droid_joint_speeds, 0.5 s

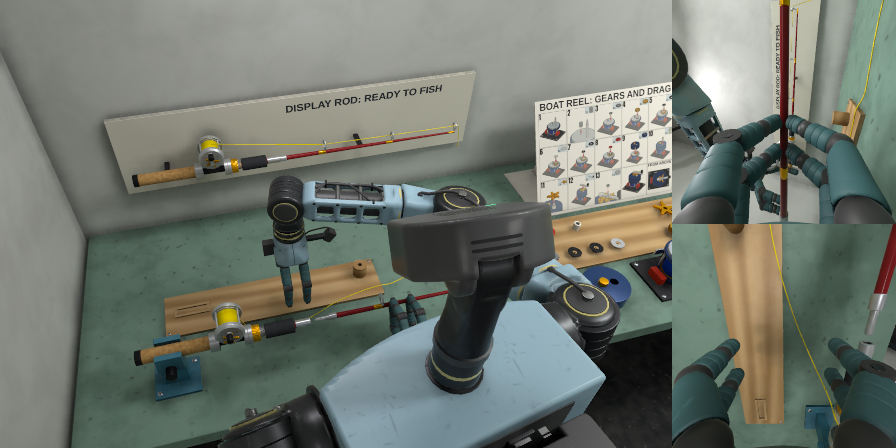R joints 85 2 -84 67 83 -94 -105, 499 48 121, 0 0 -100, -99 17 0, 91, tips 18 -54 131, 19 54 131, -19 54 131, -19 -54 131. L joints 29 -4 -104 82 -80 -94 100, 362 -136 100, 93 -16 34, 34 -7 -94, 0, tips 18 8 130, 19 -8 130, -19 -8 131, -19 9 130. Torso joints 716. Base. Camera -202 275 995, 65 -30 -70, -42 -91 0

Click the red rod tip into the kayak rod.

[0.00, 0.00, 0.00, 0.00, 0.00, 0.00, 0.00, 0.18, 0.000, 0.000, 0.000, 0.000, 0.000, 0.000, 0.000, 0.000, 0.000, 0.000, 0.000, 0.000, 0.01, 0.07, 0.01, 0.08, -0.01, -0.01, -0.02, 1.00, 0.000, 0.000, 0.000, 0.000, 0.000, 0.000, 0.000, 0.000, 0.000, 0.000, 0.000, 0.000, 0.000, 0.000, 0.000, 0.000]
